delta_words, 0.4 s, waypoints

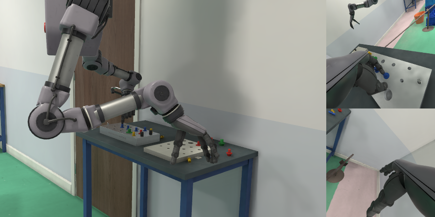R 96 343 1036, 5 98 -18, 96 1 29, 96, tips 15 -12 123, 26 105 124, 5 106 125, -16 106 122, -40 102 103. L -200 432 1932, -8 100 -4, -21 2 98, 12, tips 15 -27 124, 22 -64 125, 5 -43 74, -11 -40 66, -27 -38 59. Base. Camera 500, 1 18 98, 100 -3 0

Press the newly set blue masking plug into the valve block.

R up 1 near 3 tipaway 0 L left 3 up 10 near 3 tipaway 1 open 2t500501500i500495503m500500500r500500499l500500500 B500500500
